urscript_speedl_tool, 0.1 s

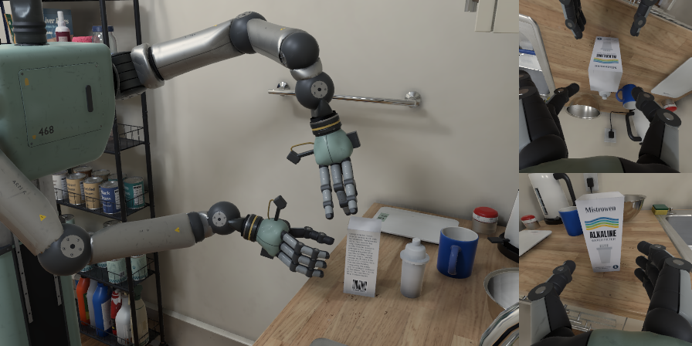R 138 482 901, 94 21 -28, -28 0 -96, 92, tips 0 -56 145, 23 54 147, 0 54 147, -23 54 147. L 186 355 891, 33 94 -11, 30 1 96, 80, tips 0 50 145, 23 -102 129, 0 -48 147, -23 -102 129. Camera 558, 0 32 95, 100 0 0

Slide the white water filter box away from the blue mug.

speedl(in_tool([-0.017, 0.002, 0.111, 0.00, 0.00, 0.00]), a=5) # right
rq_move(76) # right
set_thumb([0.000, 0.031, 0.000]) # right
set_index([0.000, -0.022, 0.004]) # right
set_middle([0.000, -0.022, 0.004]) # right
set_ring([0.000, -0.022, 0.004]) # right
speedl(in_tool([0.014, -0.004, 0.073, 0.00, -0.04, 0.00]), a=5) # left
rq_move(95) # left
set_thumb([0.000, -0.014, 0.000]) # left
set_index([0.000, 0.000, 0.000]) # left
set_middle([0.000, 0.016, 0.000]) # left
set_ring([0.000, 0.000, 0.000]) # left
